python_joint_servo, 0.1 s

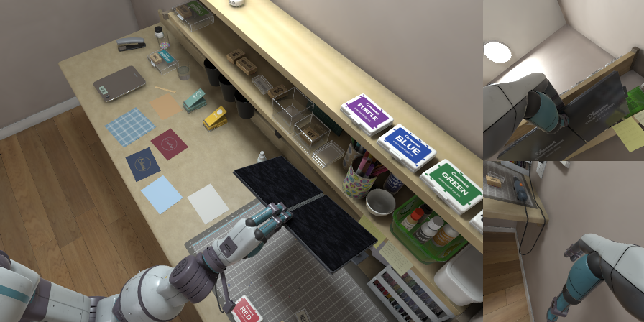R joints -11 17 -20 143 -8 -85 26, 360 -126 76, 0 0 -100, 100 0 0, 119, tips 21 -14 152, 30 130 154, 6 130 155. L joints 11 1 18 133 -57 -30 41, 568 486 436, 69 69 -22, -16 -15 -98, 4, tips 20 -48 152, 24 -73 155, 7 -71 154. Torso joints 556. Camera 552 147 1173, -12 55 -83, 98 19 -2
right.servo_j([-0.183, 0.305, -0.352, 2.498, -0.138, -1.476, 0.455])
right.gripper.move(0.119)
right.move_thumb(0.021, -0.014, 0.152)
right.move_index(0.030, 0.130, 0.154)
right.move_middle(0.006, 0.130, 0.155)
left.servo_j([0.186, 0.011, 0.312, 2.325, -0.993, -0.519, 0.715])
left.gripper.move(0.004)
left.move_thumb(0.020, -0.048, 0.152)
left.move_index(0.024, -0.073, 0.155)
left.move_middle(0.007, -0.071, 0.154)
torso.move(0.556)

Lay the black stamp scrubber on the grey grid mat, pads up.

right.servo_j([-0.184, 0.305, -0.352, 2.499, -0.139, -1.475, 0.455])
left.servo_j([0.059, 0.086, 0.269, 2.299, -1.139, -0.588, 0.970])
left.gripper.move(0.000)
left.move_thumb(0.026, -0.078, 0.139)
left.move_index(0.029, -0.045, 0.143)
left.move_middle(0.007, -0.062, 0.150)
